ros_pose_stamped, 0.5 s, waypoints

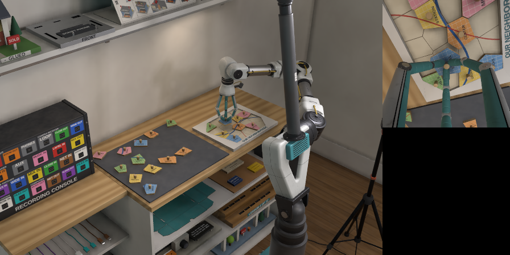R 561 -199 65, 0 1 -100, -66 75 1, 8, tips 0 -10 199, 9 5 199, -9 5 199. Base. Camera -781 1450 1332, 59 -61 -53, -72 -69 0
pose: {position: {x: 0.5615, y: -0.1987, z: 0.0650}, orientation: {x: -0.354, y: 0.935, z: 0.004, w: 0.000}}
gripper: {position: 0.0082}
thumb: {thumb_x: 0.0000, thumb_y: -0.0097, thumb_z: 0.1990}
index: {index_x: 0.0095, index_y: 0.0054, index_z: 0.1990}
middle: {middle_x: -0.0095, middle_y: 0.0054, middle_z: 0.1986}
base: {forward: 0.0000, left: 0.0000, turn_left: 0.000}

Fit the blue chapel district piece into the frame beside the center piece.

pose: {position: {x: 0.5617, y: -0.2019, z: 0.0637}, orientation: {x: -0.354, y: 0.935, z: 0.000, w: 0.002}}
gripper: {position: 0.0000}
thumb: {thumb_x: 0.0000, thumb_y: -0.0026, thumb_z: 0.1968}
index: {index_x: -0.0015, index_y: 0.0004, index_z: 0.1950}
middle: {middle_x: -0.0003, middle_y: 0.0001, middle_z: 0.1949}
